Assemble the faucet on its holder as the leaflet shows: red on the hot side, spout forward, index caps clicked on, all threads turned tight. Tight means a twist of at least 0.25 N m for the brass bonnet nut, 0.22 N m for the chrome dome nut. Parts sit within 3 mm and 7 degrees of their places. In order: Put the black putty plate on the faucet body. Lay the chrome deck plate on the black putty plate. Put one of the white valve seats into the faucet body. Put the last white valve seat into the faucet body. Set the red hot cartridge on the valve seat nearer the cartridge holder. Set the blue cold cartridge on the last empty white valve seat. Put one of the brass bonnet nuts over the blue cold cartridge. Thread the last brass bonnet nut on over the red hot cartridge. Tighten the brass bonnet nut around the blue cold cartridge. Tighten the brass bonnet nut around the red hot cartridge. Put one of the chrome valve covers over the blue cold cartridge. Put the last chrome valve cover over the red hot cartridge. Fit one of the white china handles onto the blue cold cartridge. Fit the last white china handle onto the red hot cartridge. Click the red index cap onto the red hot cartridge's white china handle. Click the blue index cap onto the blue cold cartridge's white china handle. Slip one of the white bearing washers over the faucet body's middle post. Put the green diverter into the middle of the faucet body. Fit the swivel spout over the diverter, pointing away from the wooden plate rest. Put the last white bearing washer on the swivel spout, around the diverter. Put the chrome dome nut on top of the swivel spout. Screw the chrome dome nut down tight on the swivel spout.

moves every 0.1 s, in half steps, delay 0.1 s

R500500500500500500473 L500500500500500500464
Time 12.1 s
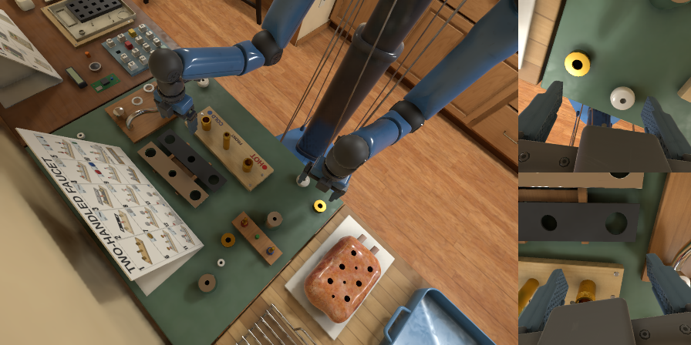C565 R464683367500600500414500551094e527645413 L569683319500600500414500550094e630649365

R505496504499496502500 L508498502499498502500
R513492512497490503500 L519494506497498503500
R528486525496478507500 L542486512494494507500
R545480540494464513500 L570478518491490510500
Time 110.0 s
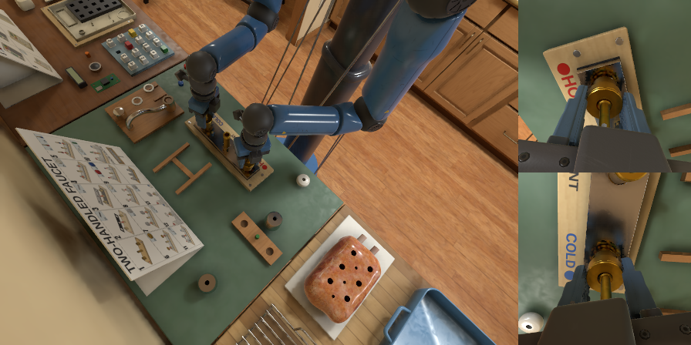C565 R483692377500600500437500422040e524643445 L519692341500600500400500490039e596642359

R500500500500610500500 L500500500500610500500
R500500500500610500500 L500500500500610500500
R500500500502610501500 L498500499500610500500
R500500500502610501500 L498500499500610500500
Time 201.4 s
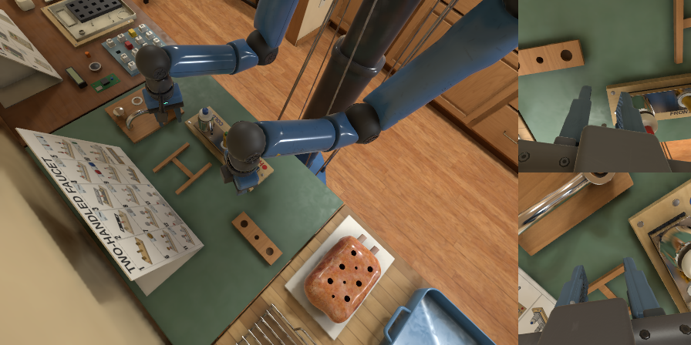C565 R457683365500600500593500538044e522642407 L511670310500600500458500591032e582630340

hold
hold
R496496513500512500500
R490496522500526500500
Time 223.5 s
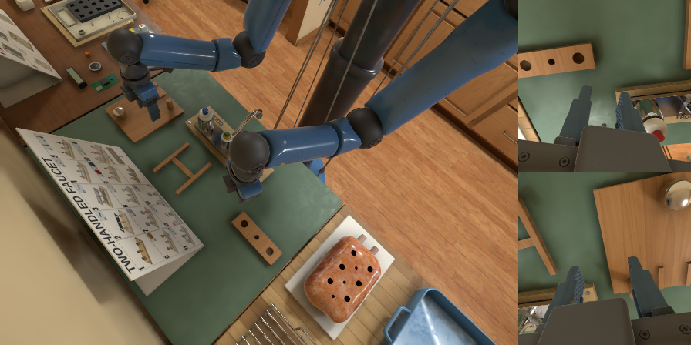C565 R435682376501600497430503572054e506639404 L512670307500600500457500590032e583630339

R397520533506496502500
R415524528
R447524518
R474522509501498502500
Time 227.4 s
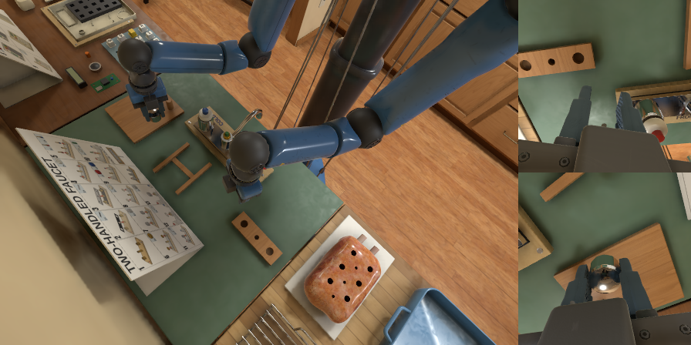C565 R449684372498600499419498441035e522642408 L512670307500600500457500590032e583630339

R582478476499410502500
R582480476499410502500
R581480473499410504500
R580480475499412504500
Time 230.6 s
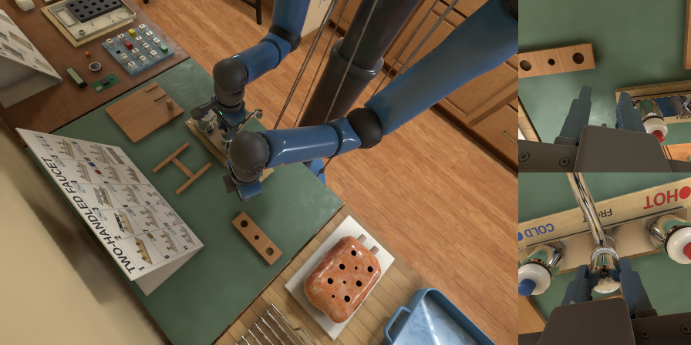C565 R501678359499600499565500424035e540642425 L512670307500600500457500590032e583630339

hold
hold
hold
R500504500
R500508500501500498500
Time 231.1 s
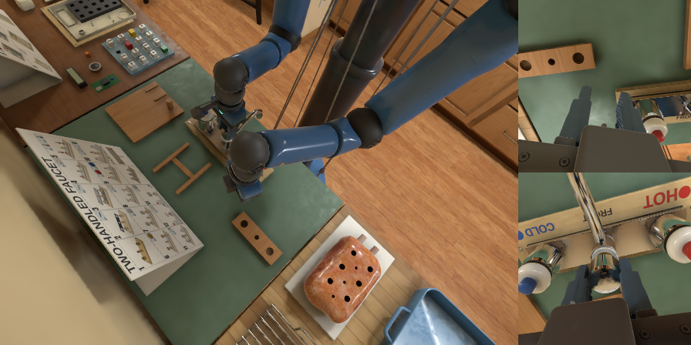C565 R501678359499600499565500424035e540642425 L512670307500600500457500590032e583630339

R502510501
R500508500
R499506502
hold
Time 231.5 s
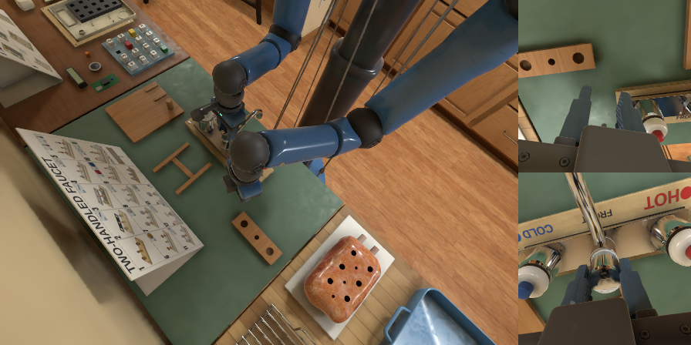C565 R501680359500600500565500424035e541642425 L512670307500600500457500590032e583630339

hold
hold
R502500501
R502504501502508501500
R500504500502548501500
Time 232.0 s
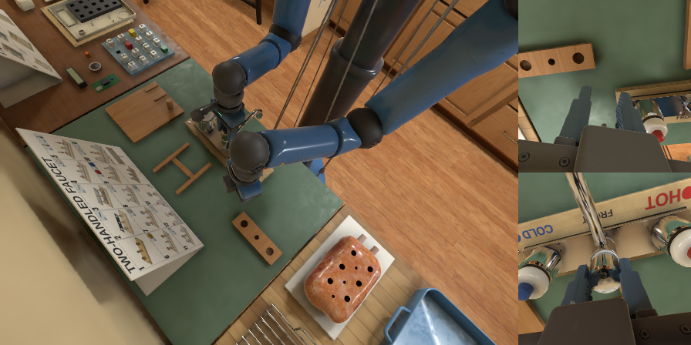C565 R501680359500600500565500424035e541642426 L512670307500600500457500590032e583630339

R500500500500592500500
R500500500500612500500
R500500500500616500500
R500500500500616500500
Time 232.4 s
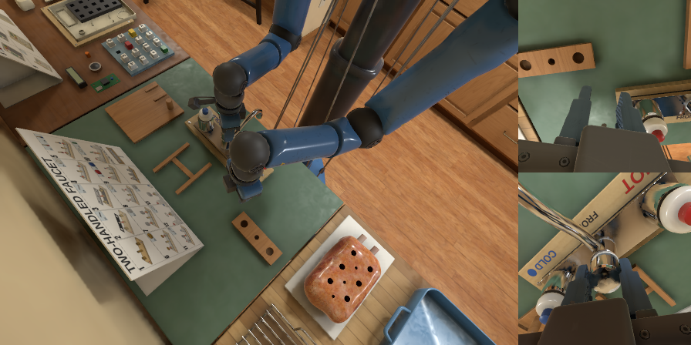C565 R501680359500600500502500400035e541642425 L512670307500600500457500590032e583630339

R500500500500616500500
R500500500500616500500
R500500500500616500500
R500500500500616500500
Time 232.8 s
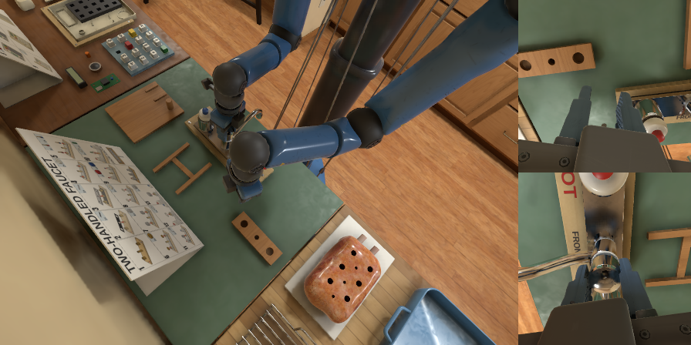C565 R501680359500600500424500435035e540642425 L512670307500600500457500590032e583630339

R500500500500616500500
R500500500500616500500
R500500500500616500500
R500500500500616500500
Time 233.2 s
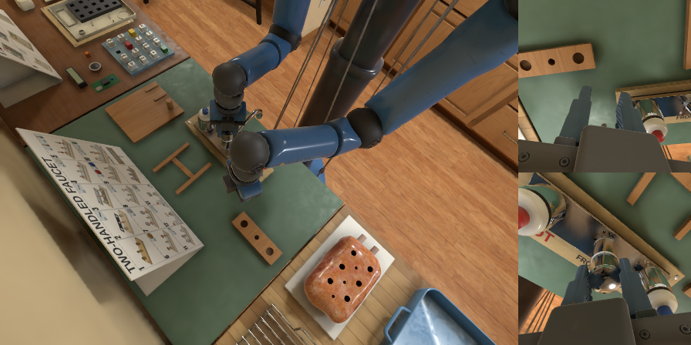C565 R501680359500600500402500517035e541642425 L512670307500600500457500590032e583630339

R500500500500616500500
R502500501500616500500
R502500501500616500500
R502500501500616500500
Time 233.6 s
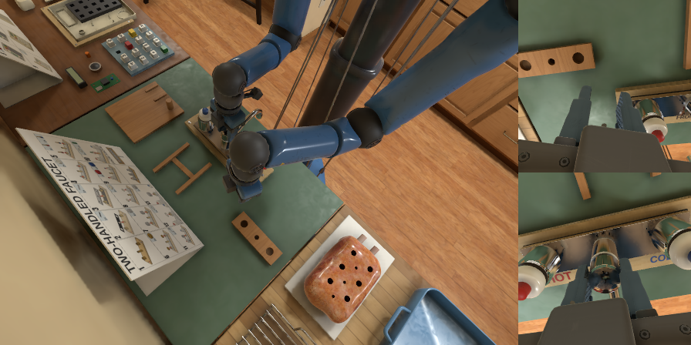C565 R501680359500600500451500587035e541642425 L512670307500600500457500590032e583630339

R502500501500616500500
R502500501500616500500
R501500498500616500500
R501502498500616500500
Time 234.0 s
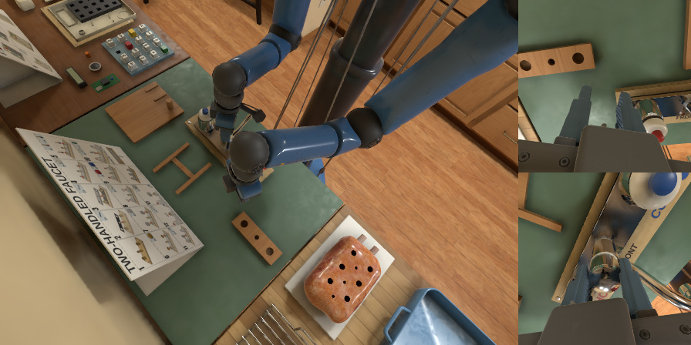C565 R501681359500600500536500593035e541642426 L512670307500600500457500590032e583630339

R501502498500616500500
R501500498500616500500
R501500498500616500500
R501500498500614500500
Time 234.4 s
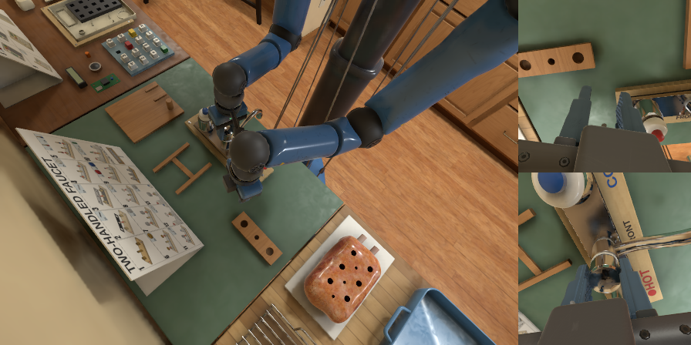C565 R501681359500600500595500531035e541642426 L512670308500600500457500590032e583630339

R501500498500608500500
R501500498500568500500
hold
hold
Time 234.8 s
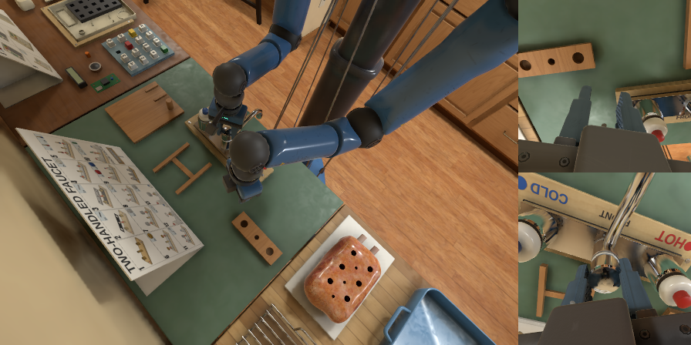C565 R501681359500600500595500470035e541642425 L512670308500600500457500590032e583630339

R501500498500500500500
hold
R501502498500500500510
R501502498500500500509
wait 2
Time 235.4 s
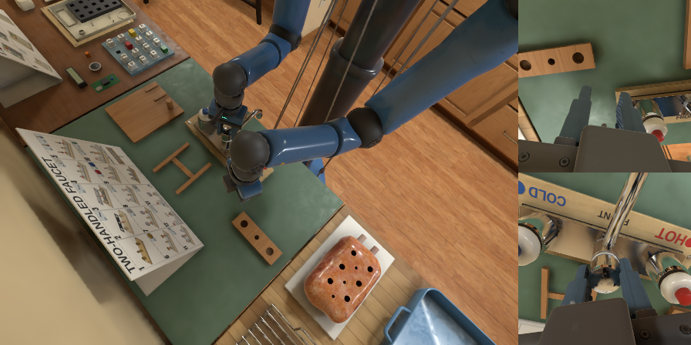C565 R501681359500600500595500469044e541642425 L512670308500600500457500590032e583630339

R500500500500490500500
R499498502500452500500
R499498502500412500500
R500498500500394500500
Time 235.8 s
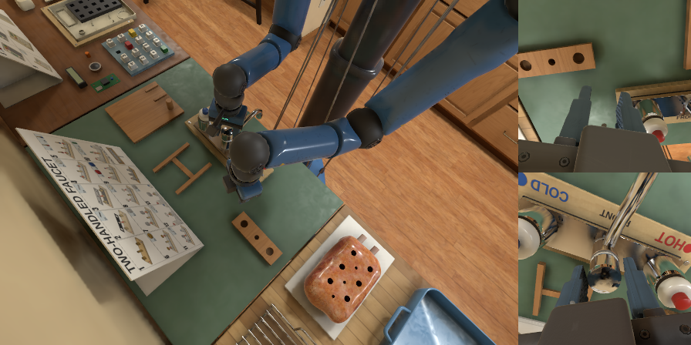C565 R501681359500600500600500494044e541642425 L512670307500600500457500590032e583630339

R500500500500392500500
R500500500500392500500
R500500500501390498500
R500498500501390498500
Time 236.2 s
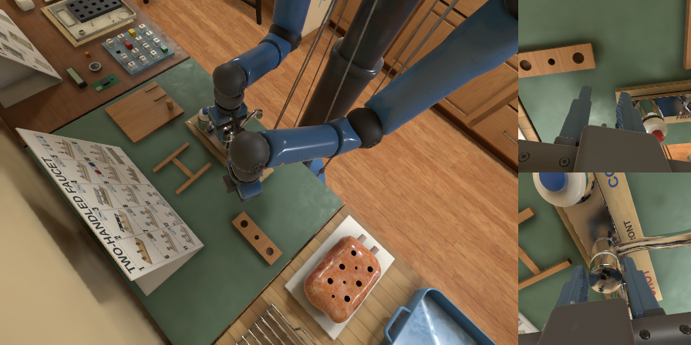C565 R501681359500600500573500569044e540642425 L512670307500600500457500590032e583630339

R500498500500390500500
R500500500500390500500
R502500501500392500500
R502498501500392500500
